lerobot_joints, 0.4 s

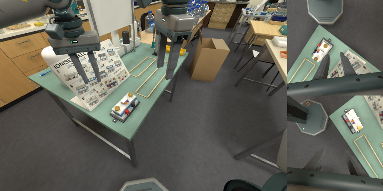R joints 125 34 -93 113 -56 94 -19, 467 -130 1118, 0 0 -100, 99 15 0, 68. L joints 110 36 -83 111 -68 101 -94, 514 146 1066, 0 -1 -100, -13 99 -1, 36. Torso joints 607. Base. Camera 136 -10 1334, 70 -9 -71, -13 -99 0
{"right_j1.pos": 125.5, "right_j2.pos": 34.3, "right_j3.pos": -93.0, "right_j4.pos": 113.3, "right_j5.pos": -56.4, "right_j6.pos": 94.1, "right_j7.pos": -19.0, "right_grip.pos": 53, "left_j1.pos": 109.6, "left_j2.pos": 35.6, "left_j3.pos": -82.6, "left_j4.pos": 111.0, "left_j5.pos": -68.2, "left_j6.pos": 100.9, "left_j7.pos": -94.1, "left_grip.pos": 28, "t1.pos": 606.7, "forward.pos": 0.0, "left.pos": 0.0, "turn_left.pos": 0.0}

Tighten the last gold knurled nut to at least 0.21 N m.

{"right_j1.pos": 125.5, "right_j2.pos": 34.2, "right_j3.pos": -93.0, "right_j4.pos": 113.2, "right_j5.pos": -56.5, "right_j6.pos": 94.1, "right_j7.pos": -19.0, "right_grip.pos": 53, "left_j1.pos": 117.7, "left_j2.pos": 37.5, "left_j3.pos": -86.4, "left_j4.pos": 107.0, "left_j5.pos": -62.6, "left_j6.pos": 102.3, "left_j7.pos": -99.5, "left_grip.pos": 28, "t1.pos": 606.7, "forward.pos": 0.1, "left.pos": 0.1, "turn_left.pos": 0.0}
